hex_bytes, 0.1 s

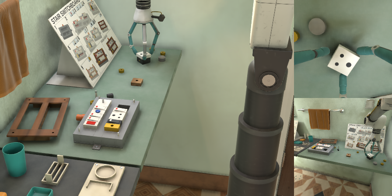R -18 741 1689, 0 100 0, -83 0 -56, 58, tips 0 -35 199, 31 18 199, -31 18 199. Base. Camera 779, 0 49 87, 100 1 0

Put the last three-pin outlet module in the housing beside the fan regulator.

800800800800800800CFB8008198017E67F180181A7F1801800800800
